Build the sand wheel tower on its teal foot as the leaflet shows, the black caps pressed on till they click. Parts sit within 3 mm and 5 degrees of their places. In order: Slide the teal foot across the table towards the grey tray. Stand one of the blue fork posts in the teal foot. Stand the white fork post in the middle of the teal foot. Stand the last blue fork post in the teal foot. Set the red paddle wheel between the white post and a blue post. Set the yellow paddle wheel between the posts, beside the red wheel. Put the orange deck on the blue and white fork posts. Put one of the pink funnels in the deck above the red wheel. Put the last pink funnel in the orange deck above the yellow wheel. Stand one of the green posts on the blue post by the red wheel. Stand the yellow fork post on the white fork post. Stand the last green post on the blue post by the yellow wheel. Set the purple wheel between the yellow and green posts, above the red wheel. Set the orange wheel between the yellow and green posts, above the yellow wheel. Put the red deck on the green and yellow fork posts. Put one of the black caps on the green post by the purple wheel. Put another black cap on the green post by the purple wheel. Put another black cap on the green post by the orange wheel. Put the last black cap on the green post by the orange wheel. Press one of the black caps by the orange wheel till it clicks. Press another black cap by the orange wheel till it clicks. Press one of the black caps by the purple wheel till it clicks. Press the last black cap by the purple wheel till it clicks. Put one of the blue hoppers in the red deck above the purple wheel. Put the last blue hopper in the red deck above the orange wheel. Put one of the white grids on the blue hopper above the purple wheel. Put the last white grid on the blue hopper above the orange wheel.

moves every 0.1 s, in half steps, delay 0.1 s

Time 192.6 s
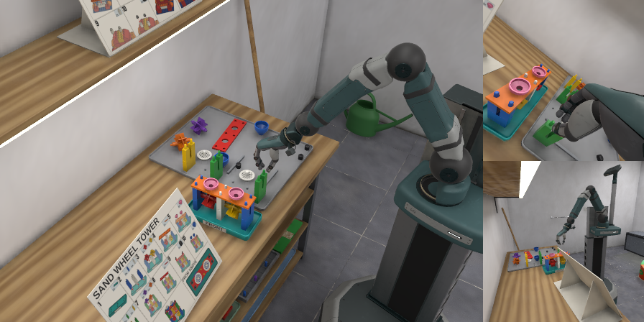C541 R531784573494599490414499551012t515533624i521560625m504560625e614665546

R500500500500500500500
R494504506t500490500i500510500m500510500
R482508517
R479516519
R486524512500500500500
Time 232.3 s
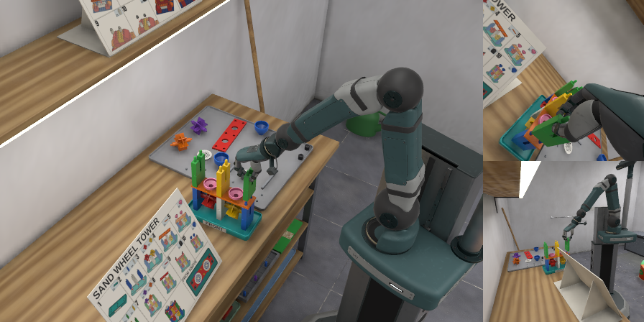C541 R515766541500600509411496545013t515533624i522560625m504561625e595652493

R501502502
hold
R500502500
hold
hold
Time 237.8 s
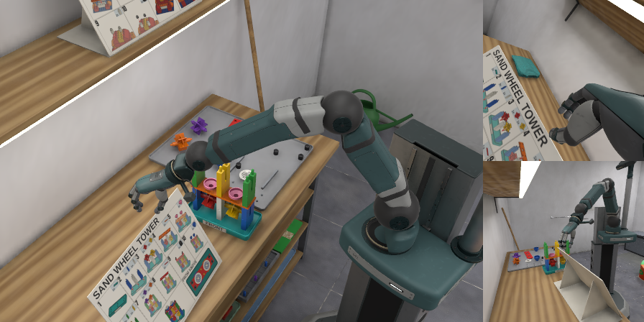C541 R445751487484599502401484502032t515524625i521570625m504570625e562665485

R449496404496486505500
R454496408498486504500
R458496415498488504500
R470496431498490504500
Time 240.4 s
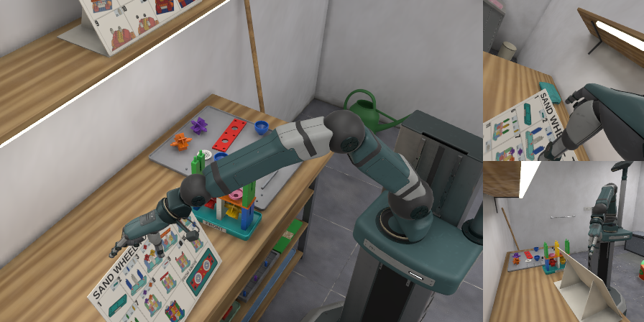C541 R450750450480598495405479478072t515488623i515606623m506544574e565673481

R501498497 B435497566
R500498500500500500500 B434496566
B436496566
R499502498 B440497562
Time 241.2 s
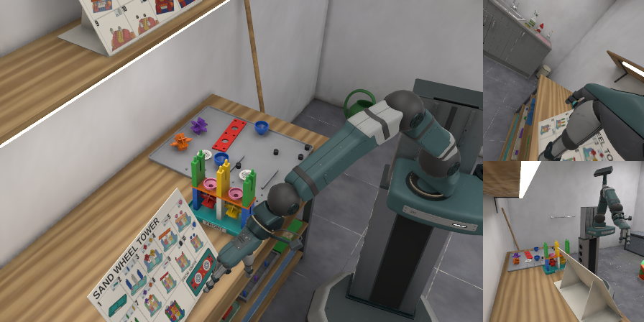C541 R505749433483598488418479447072t515488623i515606623m506544574e603673502

R496504498 B490500512
B498500501
R498502498 B503500493
B504500485
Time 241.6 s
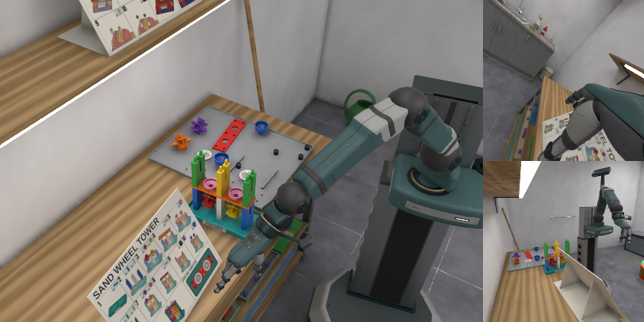C541 R509750434483598488419479445072t515488623i515606623m506544574e607673506

B504500477
R498500500 B505499469
R498500502 B506499461
B508499454
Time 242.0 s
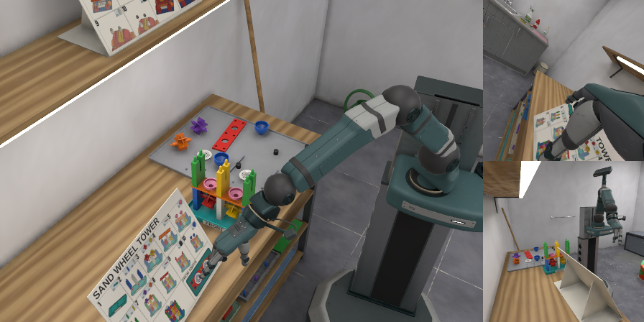C541 R499749445482598490415479452072t515488623i515606623m506543574e603673508

B509499447
R498500500500500500500 B510499441
R498500501 B510499436
B511499431
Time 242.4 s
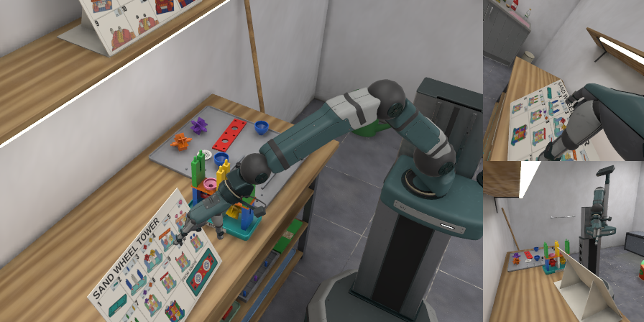C541 R481750469481598493408479466072t515488623i515606623m506544574e595673514

B512499426
B513499423
B513499420
R499500503 B513499418
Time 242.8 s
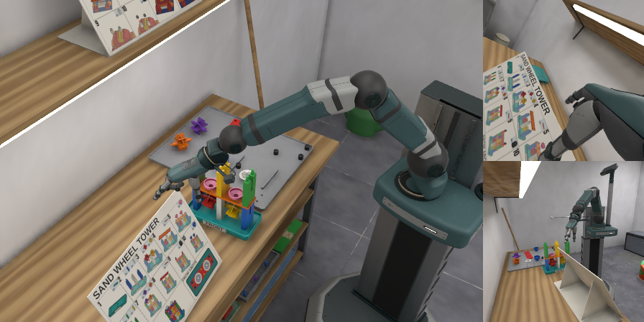C541 R463749511480598498403480490072t515488623i515606623m506544574e584673527

B513498417
B514498416
B514498416
B513498418
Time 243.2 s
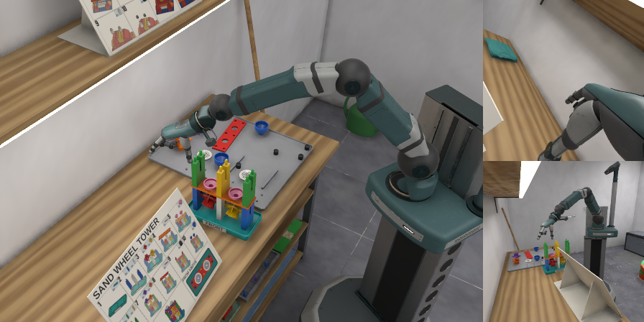C541 R457749550480598502403480512072t515488623i515606623m506544574e579673537

B513498418
B512498421
B512498424
B511498428
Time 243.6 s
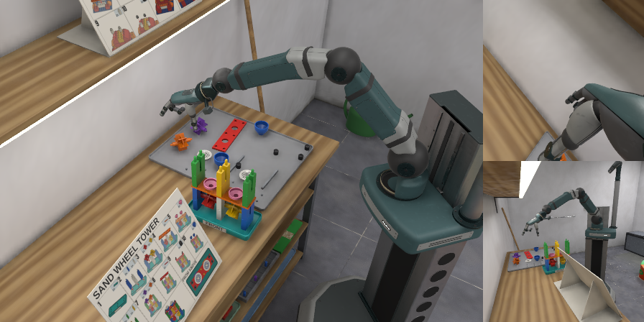C541 R461750599481598508410480538072t515488623i515606623m506544574e575673555

B511498432
B510498437
R501500498 B509498443
B508498449
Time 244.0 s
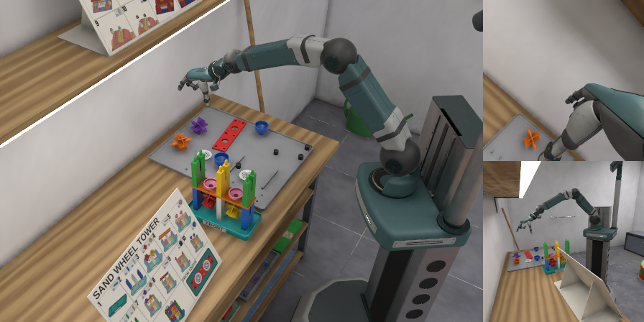C541 R470750628483598511417480552072t515488623i515606623m506544574e575673565

B506498455
B505499462
B504499469
R500498500 B503499476
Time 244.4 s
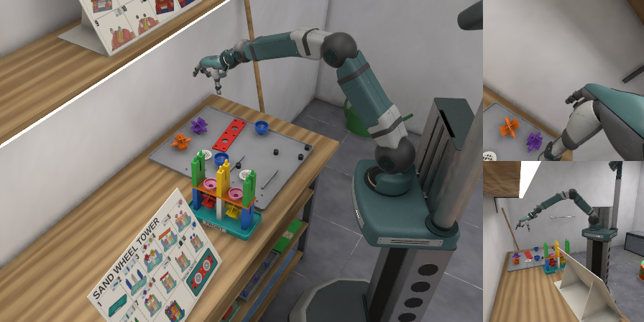C541 R480750648484598513424480562072t515488623i515606623m506544574e576673573

R498500500 B502499484
R498500498 B501499491
hold
hold
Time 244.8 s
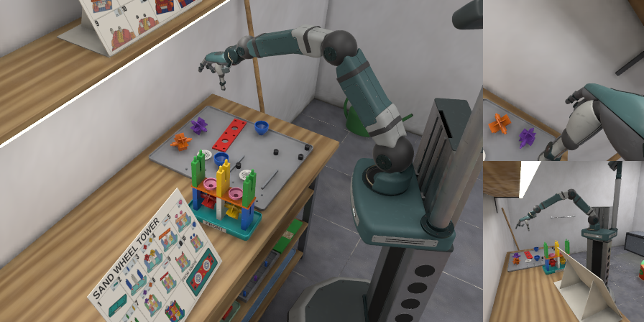C541 R482750653484598513427480565072t515488623i515606623m506544574e576673576

hold
R500500500 B500500500
hold
hold
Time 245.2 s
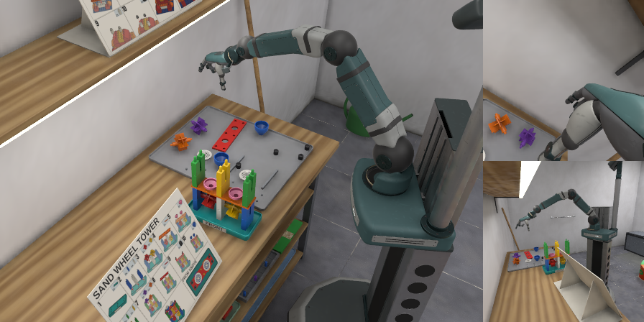C541 R483750653484598513427479565072t515488623i515606623m506544574e576673576

hold
hold
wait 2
R495518507t500517502i500482502
R489538517
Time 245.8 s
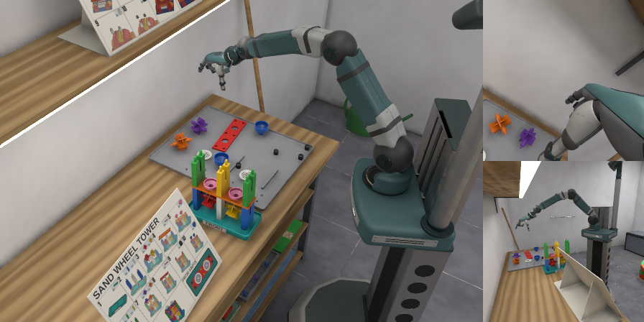C541 R482750653484598513427479565072t515488623i515606623m506544574e576673576

R482562526i500485501
R477578533500502500500t500509499i500488500
R474590537t500509499i500488500
R474592539t500511500i500488500
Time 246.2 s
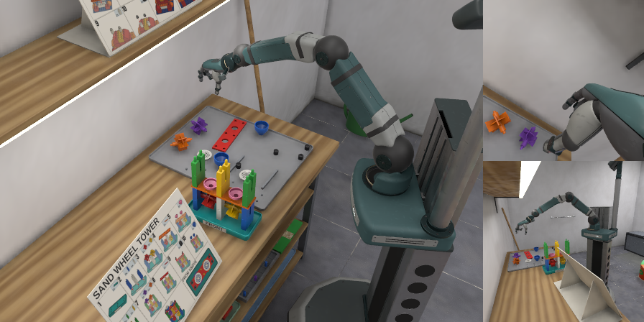C541 R479761658485598513427480565045t515505625i515586625m506544574e571681581

R474592541502502500500t500512500i500488500
R476592541t500510500i500488500
R476594539t500509500i500492500
R476590537502502502500t500509500i500494500
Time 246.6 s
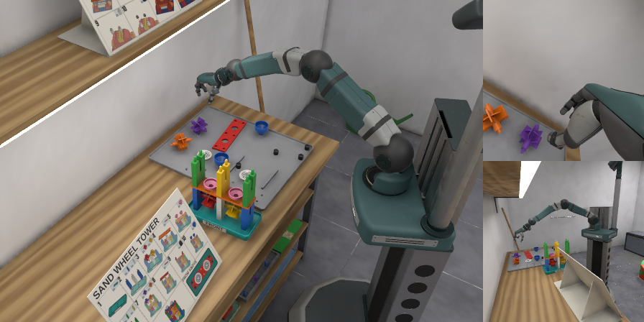C541 R473784668486598514428480566021t515520624i515568626m506543574e562703591

R481584532t500501500i500498500
R486574526t501504499i501492498m500500499
R492558515t500504500i500498500m499500500
R497540506m499500500
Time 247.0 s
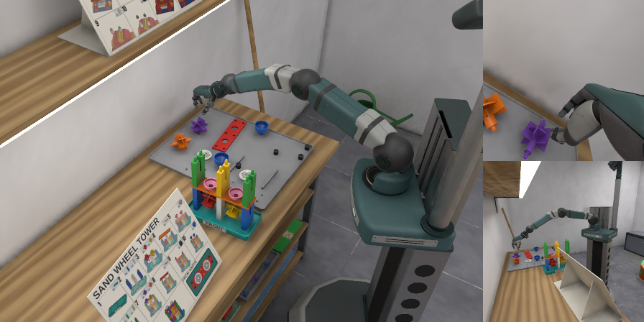C541 R469801674485598514428480567013t515525624i516562625m506543574e559720595

R500522502t500504500m500500501
R500508502t500506498i500494498m501500499
R500502500500500500500t500501500i499500500m501500500
hold
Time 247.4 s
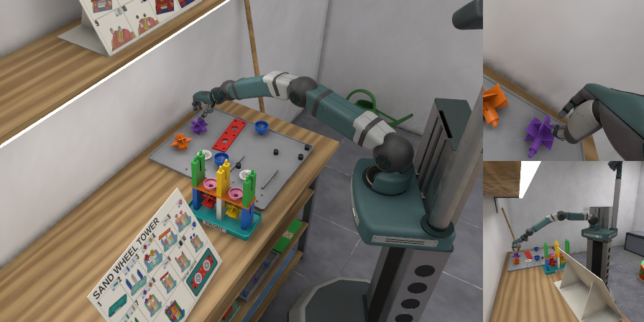C541 R469805674485598515429479567006t515531623i516560625m506543574e558723595

hold
R500500500i500502500
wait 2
R498510498
R496522497
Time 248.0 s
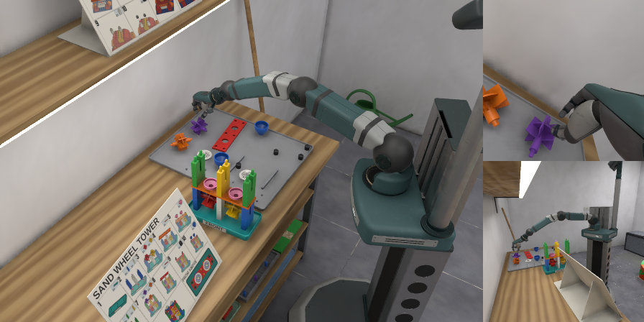C541 R469806674485598514429479567009t515529624i515564625m507543574e558723595

R496530499
R498530500
R500528500
R500524500
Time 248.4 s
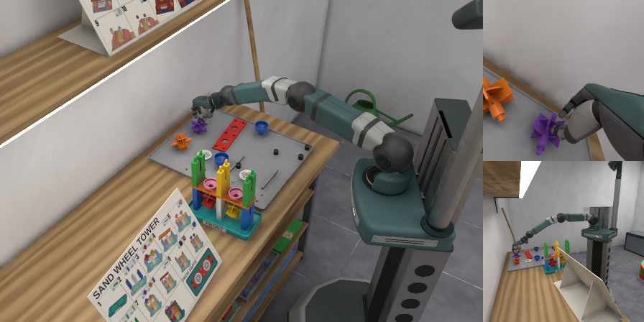C541 R468811674485598514428479567009t515529624i515564625m507543574e558728595

R500512500
hold
hold
Rt499505500i500495500
hold
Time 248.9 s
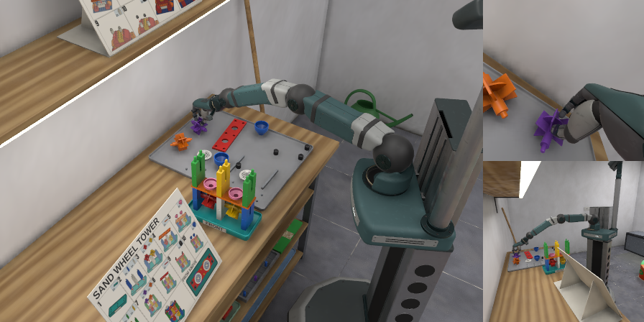C541 R468813674485598514428479567008t516530624i515564625m507543574e558730596

R500504500i500495500
Rt500505500i501495500
Rt500505500i501495500
Rt500505500i501495500
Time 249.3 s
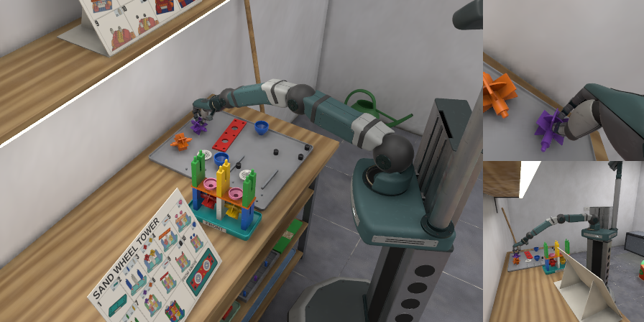C541 R468813674485598514428479567001t516535625i516557626m507543574e558730596

Rt499506500i500495500
Rt500506500i500499500
Rt500504498i501496498
Rt500507497i502490496m500500498
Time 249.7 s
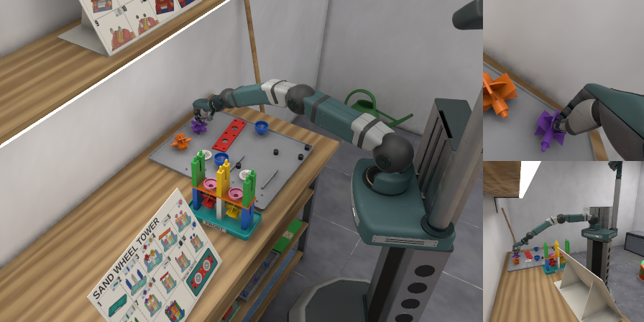C541 R468813674485598514428479567000t516539625i516554626m507543574e558730596

Rt501512494i502487494m500500497
Rt501515494m500500497
R500498500i502490495m500500497
R500478500500502502500t501512496m500500497
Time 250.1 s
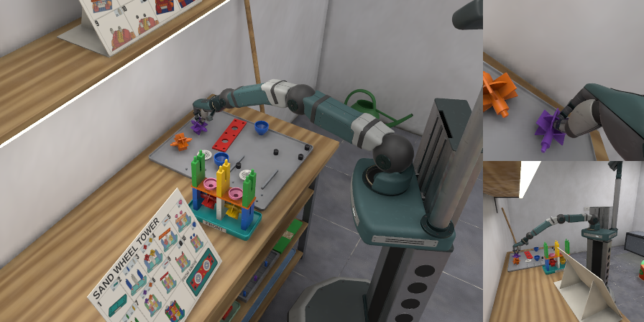C541 R468814674485598514428479567000t516540624i516553625m507544571e558730596

R504458503497504504500m500500497
R509440505495510507500
R517434509494516513500m500500497
R520430513491520519500
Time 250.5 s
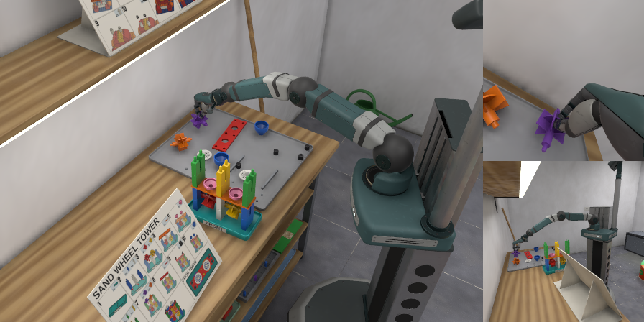C541 R470804675481597513433478571000t516540624i517553625m507544568e559723595

R524430514491524523500m500500497
R524432514488524525500t501508497i501492497m500500497
R526432514488524525500t500504499i500495499m500501498
R526430514488524525500
